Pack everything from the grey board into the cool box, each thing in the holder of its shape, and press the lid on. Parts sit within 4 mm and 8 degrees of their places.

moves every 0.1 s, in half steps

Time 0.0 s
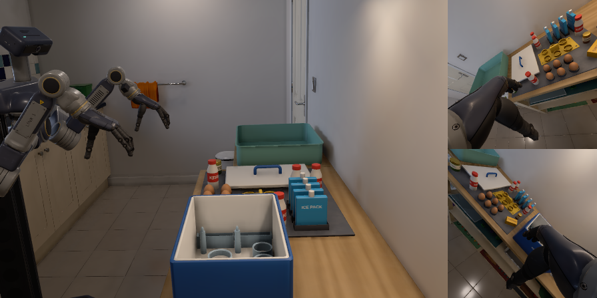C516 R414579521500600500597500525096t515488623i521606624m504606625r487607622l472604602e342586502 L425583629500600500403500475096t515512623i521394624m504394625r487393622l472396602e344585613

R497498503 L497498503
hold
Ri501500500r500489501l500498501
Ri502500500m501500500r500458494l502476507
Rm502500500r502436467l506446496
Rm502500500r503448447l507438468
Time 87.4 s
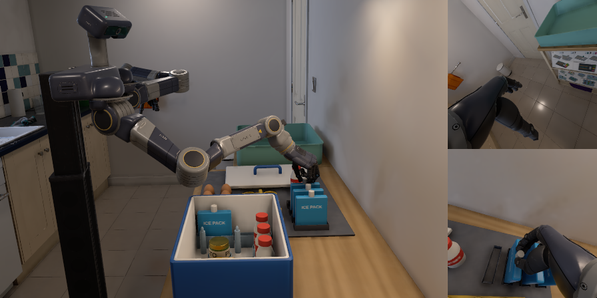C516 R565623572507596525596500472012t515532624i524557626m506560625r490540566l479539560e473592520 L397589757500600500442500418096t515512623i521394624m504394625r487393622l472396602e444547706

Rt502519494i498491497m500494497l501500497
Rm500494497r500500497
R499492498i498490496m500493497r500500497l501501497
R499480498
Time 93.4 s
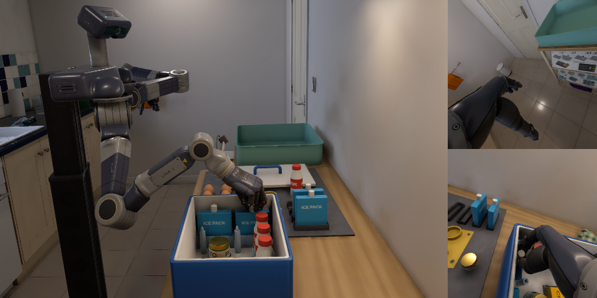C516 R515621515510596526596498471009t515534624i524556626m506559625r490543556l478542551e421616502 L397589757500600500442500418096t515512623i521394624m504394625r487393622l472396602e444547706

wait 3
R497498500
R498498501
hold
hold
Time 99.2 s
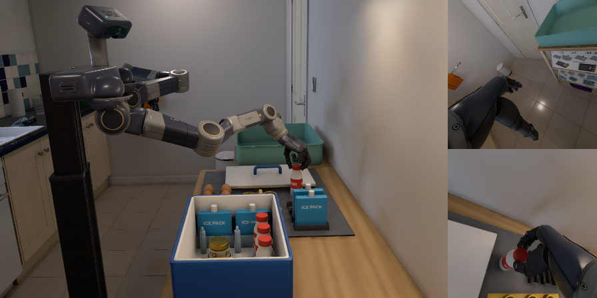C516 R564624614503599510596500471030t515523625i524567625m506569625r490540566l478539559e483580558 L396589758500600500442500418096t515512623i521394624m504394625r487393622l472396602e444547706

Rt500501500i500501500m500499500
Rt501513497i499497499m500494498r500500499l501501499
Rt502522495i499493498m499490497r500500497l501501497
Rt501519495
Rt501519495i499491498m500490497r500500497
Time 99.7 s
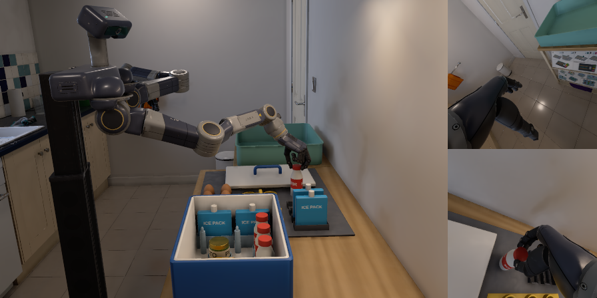C516 R564624614503599510596500471026t515526624i523566625m506568625r490540564l479540557e483580558 L396589758500600500442500418096t515512623i521394624m504394625r487393622l472396602e444547706

R498498494i499490497m500489496r500500497l500500498
Rt501520494l500500498
Rr500500497l500501498
Rt501521494r500500497l501501498
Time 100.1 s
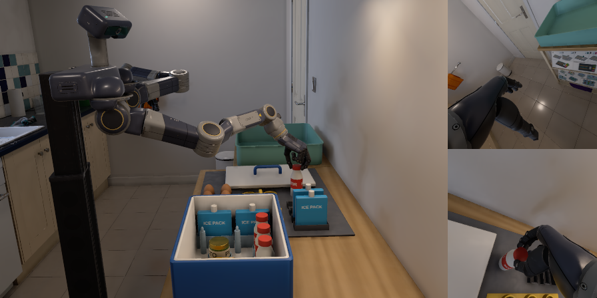C516 R564624613503599510596500471026t515526624i524565625m506568625r490540561l479540555e483580558 L396589757500600500442500418096t515512623i521394624m504394625r487393622l472396602e444547706

Rt502522493m500489496l500501498
R497490497i498490497m500488496r500501498l500501498
R497474497500502500500t502523493r500501498l500501498
R495448488500508500500t502524492i498489497m499487495
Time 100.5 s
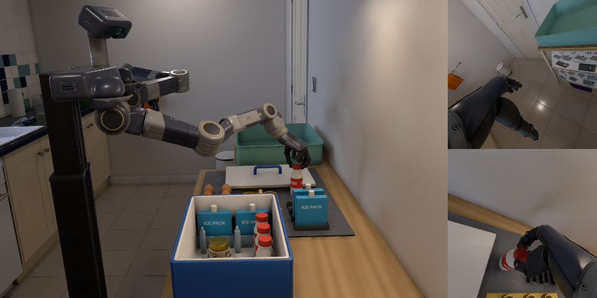C516 R564622613503599510595500470026t515526624i524566625m507568625r490541557l478541552e483579558 L397589757500600500442500418096t515512623i521394624m504394625r487393622l472396602e444547706

R488424471500516500500t502526491i498488496m499486494r499501499
R483414446500522500500t502527491l500500499
R478420426500522500500i499487496r499501499e509476450
R475432410500520500500r500502499
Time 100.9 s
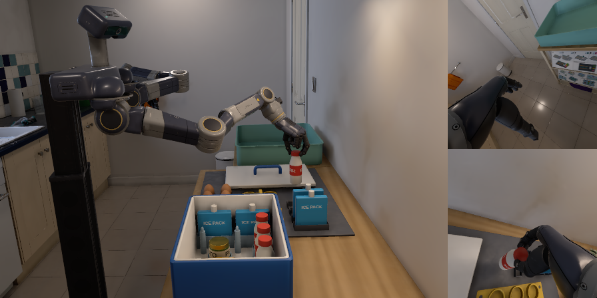C516 R561606603505599510590500457025t515526624i523565625m506568625r490542556l478542551e485575551 L396589758500600499442500418096t515512623i521394624m504394625r487393622l472396602e444547706

R473444402500516500500
R472452400500514500500
R470456399498514501500
R471460396498512501500
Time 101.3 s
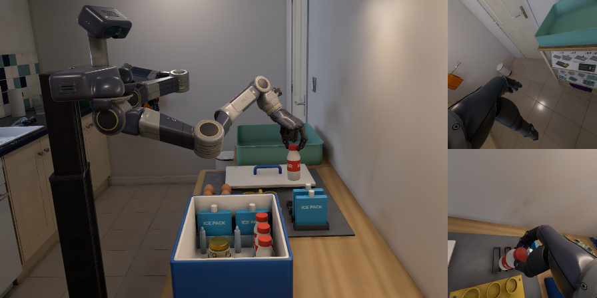C516 R556595582506599509585499447025t515526624i524565625m506568625r490543556l478542551e484575535 L397589757500600500442500418096t515512623i521394624m504394625r487393622l472396602e444547706

R471464396501512502500e484500429
R469470394501512502500e481498429
R471470393498510501500e476500433
R471472393498510501500e473500436
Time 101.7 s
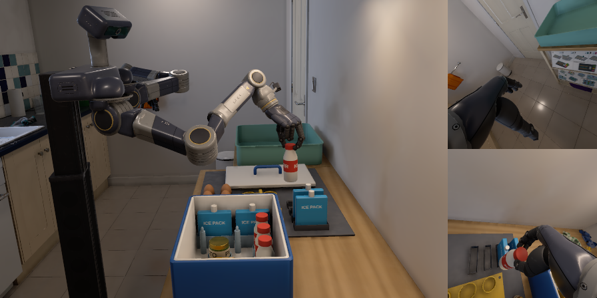C516 R550588560507599508580499440025t515526624i524565625m506568625r490543556l478542551e479576520 L396589757500600500442500418096t515512623i521394624m504394625r487393622l472396602e444547706

R469474394500510500500
R469474394500512500500
R469472394498514501500
R469474394498514501500e468494451
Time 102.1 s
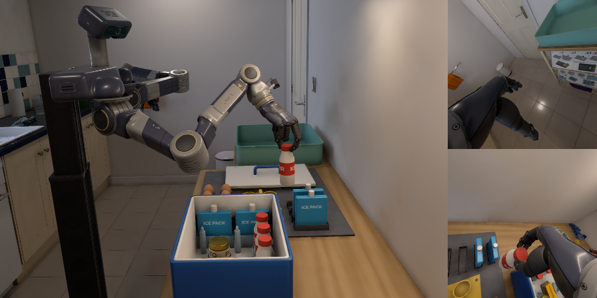C516 R543583537507599507574499433025t515526624i524565625m506568625r490543556l478542551e472576507 L396589757500600500442500418096t515512623i521394624m504394625r487393622l472396602e444547706

R471474396500514500500e464492449
R471474396500514500500e464490452
R469474394500514500500e465490456
R469474394498514501500e466488461
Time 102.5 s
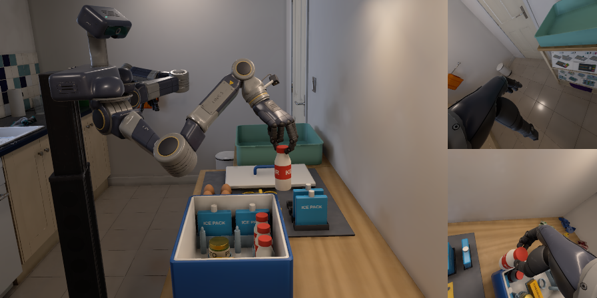C516 R537578514508599507567500425025t515526624i524565625m506568625r490543556l478542551e464575496 L396589757500600500442500418096t515512623i521394624m504394625r487393622l472396602e444547706

R471474396498514501500e466486464
R471474396500514500500e464486465
R471474396500514500500e464486468
R471472396500514500500e468484472
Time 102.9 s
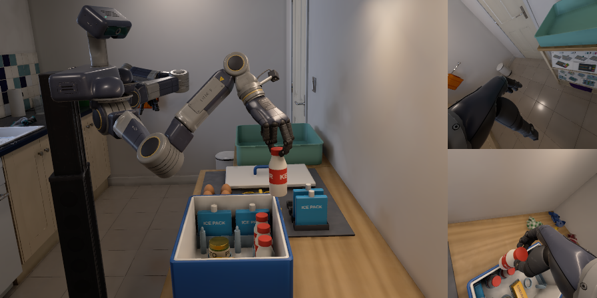C516 R531572491508599506558500419025t515526624i524565625m506568625r490543556l478542551e456572488 L397589757500600500442500418096t515512623i521394624m504394625r487393622l472396602e444547706

R469472397500514500500e466484473
R470476399499514498500e468482475
R470482401497516500500e472484480
R472504410498520501500e474496485
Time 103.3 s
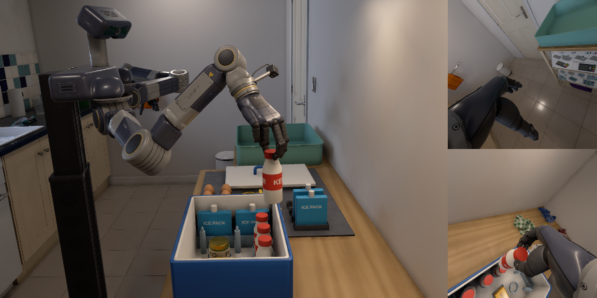C516 R526568472509599505551500414025t515526624i524565625m506568625r490543556l478542551e449568483 L397589757500600500442500418096t515512623i521394624m504394625r487393622l472396602e444547706

R476534423500522500500
R482566439500522500500
R486588454499520498500
R489600469499518498500e476560505
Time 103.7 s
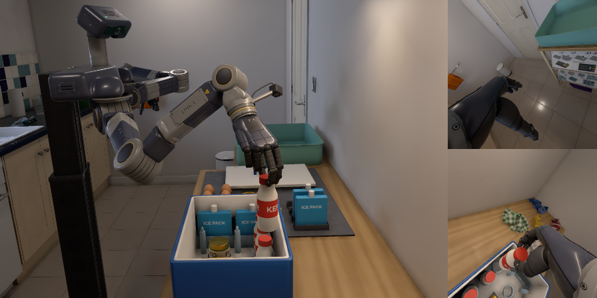C516 R521581455509600504535500406025t515526624i524565625m506568625r490543556l478542551e444576482 L397588757500600500442500418096t515512623i521394624m504394625r487393622l472396602e444547706

R491606481499514498500t504527491i497488496e477560510
R495604488500512500500e481558514
R496602493500512500500e482556519
R496588495498510501500e486546517
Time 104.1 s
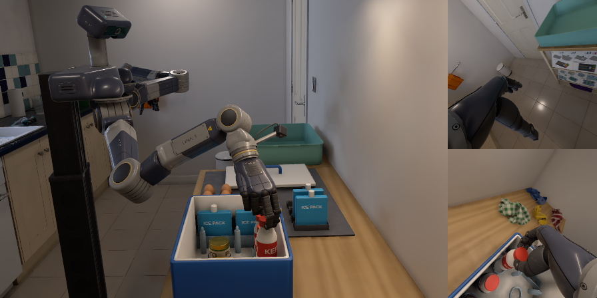C516 R520604451510600503525500403025t516526624i523565625m506567625r490543556l478542551e439589485 L397589757500600500442500418096t515512623i521394624m504394625r487393622l472396602e444547706

R497560500498506501500e491530513
R498532501
R497510503
hold
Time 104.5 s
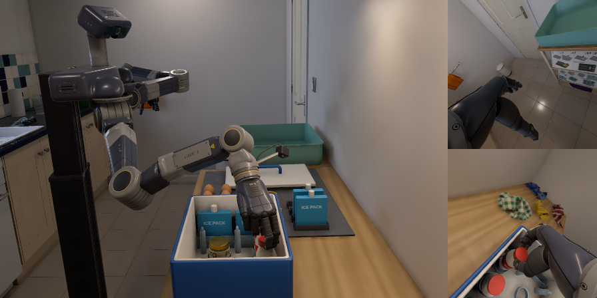C516 R520614451509600502522500403025t516526624i523565625m506567625r490543556l478542551e437593487 L397588757500600500442500418096t515512623i521394624m504394625r487393622l472396602e444547706

hold
Rt502527490
hold
hold
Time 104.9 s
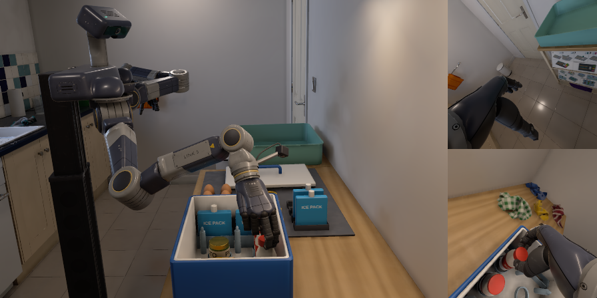C516 R520613451509600502523500403025t516526624i523566625m506567625r490543556l478542551e437593487 L397589757500600500442500418096t515512623i521394624m504394625r487393622l472396602e444547706

R498498501
hold
R497496503
R497496503t501526491i499487496
hold
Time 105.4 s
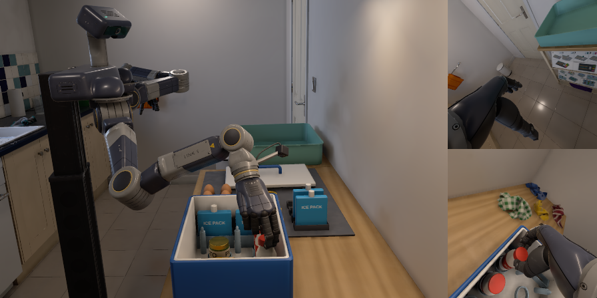C516 R520613452509600502523500403025t516526624i523566625m506567625r490543556l478542551e437593487 L397589757500600500442500418096t515512623i521394624m504394625r487393622l472396602e444547706

R498500501
R500508503500502497500
R498518504
R498526504
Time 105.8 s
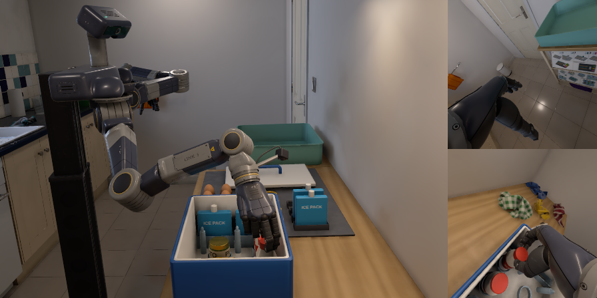C516 R521616452510599502522499402025t515526624i524565625m506567625r490543556l478542551e437595488 L397589757500600500442500418096t515512623i521394624m504394625r487393622l472396602e444547706

R498528501
R497528500
R497524500
R496512501
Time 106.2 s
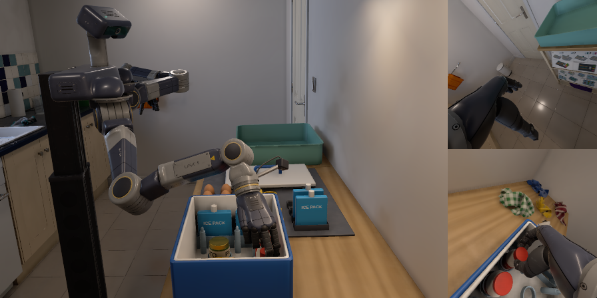C516 R521622452510599502522500402025t515526624i524565625m506567625r490543556l478542551e436598489 L397588757500600500442500418096t515512623i521394624m504394625r487393622l472396602e444547706

R497502503
R498498501
hold
Rt501520494i498491497m500490496
Rt500507498i499497499m500496499
Rt500499500i500501500m500501500
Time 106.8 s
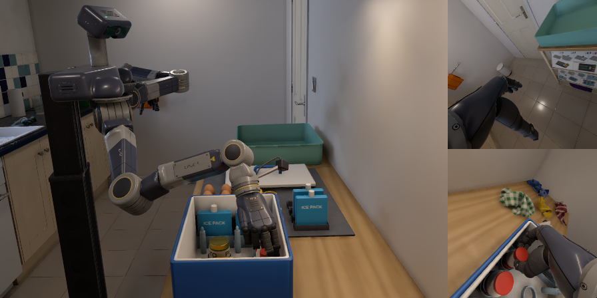C516 R521622453510599502522499402027t515525624i523566625m506568625r490543556l478542551e436598489 L397589757500600500442500418096t515512623i521394624m504394625r487393622l472396602e444547706

Rt500498500i500502500m500502500
Rt500497500i500503500m500503500
Rt500496500i500504500m500504500
Rt500495500i500505500m500505500r500498504l500499504
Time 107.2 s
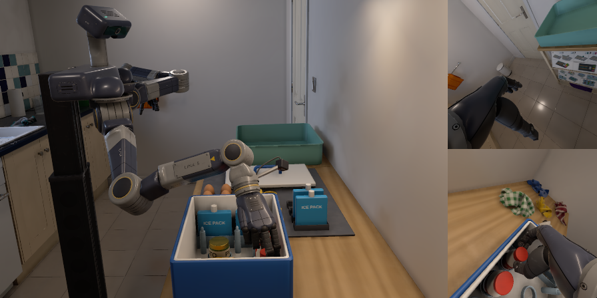C516 R521622453510599502522499402035t515522624i524570625m506572625r490543556l478542551e436598489 L397589757500600500442500418096t515512623i521394624m504394625r487393622l472396602e444547706

Rt500497500m500502500r500499503l500499503
R497496500r500498507l501498506
R497482500r500499504l500499503
R497462500500498500500t500505500i500497500m500496500r500498506l501499505
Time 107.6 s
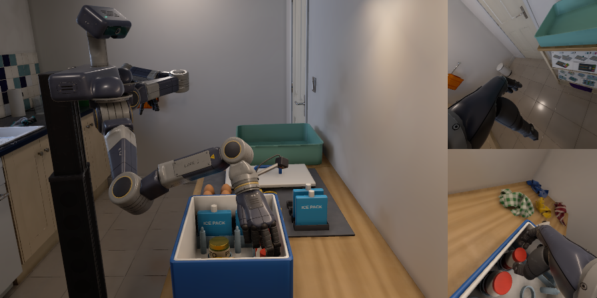C516 R521620453510599502522499402039t515519624i524573625m506573625r490541562l478540556e436598489 L397589757500600500442500418096t515512623i521394624m504394625r487393622l472396602e444547706

R500434503500488503500i500496500m500495500r500499504e509464479
R504410507500478506500e512448474
R507402518498470507500i500499500m500499500e517446477
R513408531497464508500t501509499i500496500m500496499r500501498l500500499e521450484
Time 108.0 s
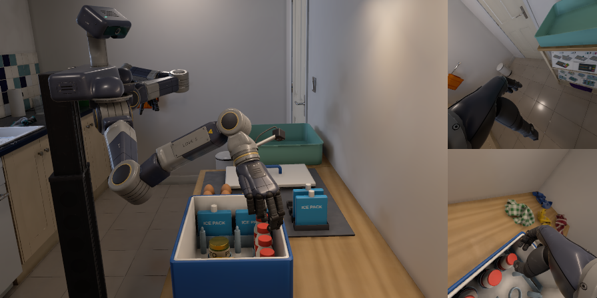C516 R522601455506600502539500408030t515524624i524569625m506569625r490540566l479539559e439588485 L396589757500600500442500418096t515512623i521394624m504394625r487393622l472396602e444547706

R521424545497464508500t500501500i500500501m500499500r500501500l500500501e525456492
R527440559495464507500t501507499i500497500m500496499r500500499l500500499
R533460572495462507500t500496501i500501500m500502501r500500501l500500501
R538474584495464507500
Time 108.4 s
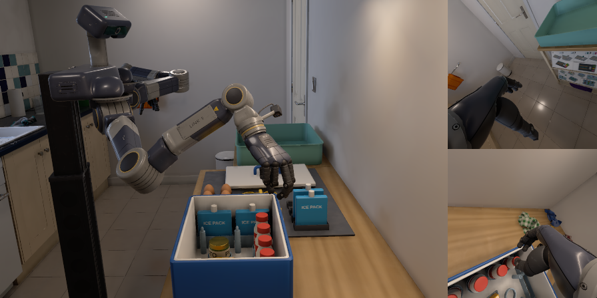C516 R529590469500600499563499422024t516528624i524567625m506567625r490541565l478539559e444581484 L397589757500600500442500418096t515512623i521394624m504394625r487393622l472396602e445547706

R541488594495466507500r500500501
R544498600495466507500e541488520
R545500601494466505500e541488523
R545500601494468502500e545488527
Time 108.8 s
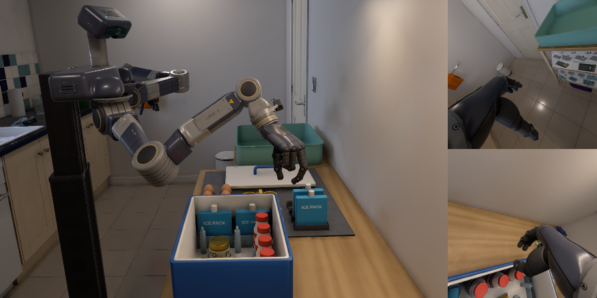C516 R539589490496600494581500441028t515525625i524568625m506569626r490540566l478539560e453578488 L397588757500600500442500418096t515512623i521394624m504394625r487393622l472396602e444547706

R545502598494468502500
R545504598495470504500
R544506600495470504500
R544510600494470502500
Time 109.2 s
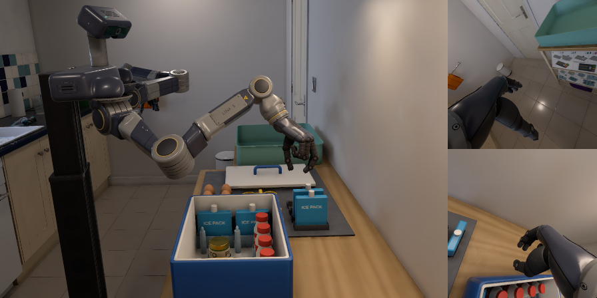C516 R549591512495599488592500461028t515525625i524568625m506569626r490540566l478539560e464576496 L397589757500600500442500418096t515512623i521394624m504394625r487393622l472396602e444547706

R543516598493470501500e539494543
R541522597493468501500e537494542
R539532588493464501500e530502540
R534540579493464501500
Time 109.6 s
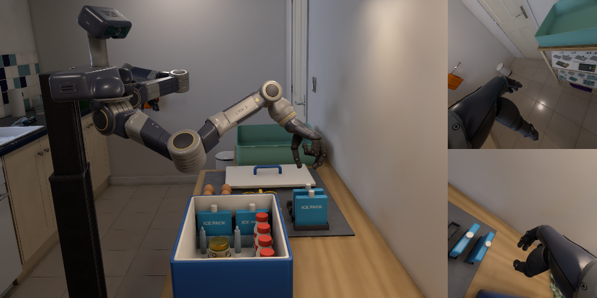C516 R559597532497598481599500486028t515525625i524568625m506569626r490540566l478539560e472575505 L397589757500600500442500418096t515512623i521394624m504394625r487393622l472396602e444547706

R527550564492464499500
R520558551492464499500
R514564535492464499500
R507564523493466498500
